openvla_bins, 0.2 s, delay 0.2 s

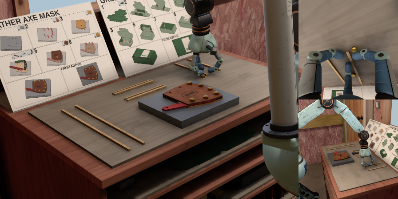R 192 -94 1730, 12 87 48, -98 2 21, 23, tips 0 -20 132, 16 10 131, -18 10 132. Base. Camera 630, -4 -92 -40

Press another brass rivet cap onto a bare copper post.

128 127 127 128 128 128 44 128 128 128 128 128 127 128 128 128 128 128 128
